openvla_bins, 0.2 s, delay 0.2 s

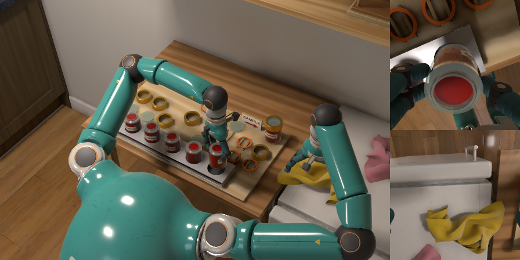R 328 129 1430, 4 68 74, -83 -39 40, 126, tips 0 -75 146, 12 74 147, -12 74 147. L 72 68 1650, 6 68 73, 51 61 -61, 49, tips 0 33 145, 12 -33 146, -12 -33 146. Base. Camera 1383, -4 -68 -73

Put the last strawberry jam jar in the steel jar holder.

128 128 128 128 128 128 255 128 128 128 128 128 128 128 128 128 128 128 129 128 127 126 69 128 128 128 128 128 128 128 128 128 128 128 128
